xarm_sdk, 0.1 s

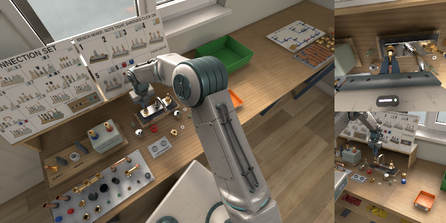R 241 588 127, -1 0 -100, 96 -28 -1, 7. Base. Head 41 58. Camera -24 196 797, 40 35 -85, 66 -75 0
arm.set_servo_cartesian([241.1, 588.3, 127.2, -179.7, -0.1, 74.0])
arm.set_gripper_position(54)
base.move(0.0, 0.0, 0.0)
head.move(41.1, 58.0)

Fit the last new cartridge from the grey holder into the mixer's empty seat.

arm.set_servo_cartesian([242.0, 590.6, 121.9, -179.7, -0.4, 74.0])
arm.set_gripper_position(0)
base.move(-0.1, 0.0, 0.0)
head.move(41.0, 57.9)
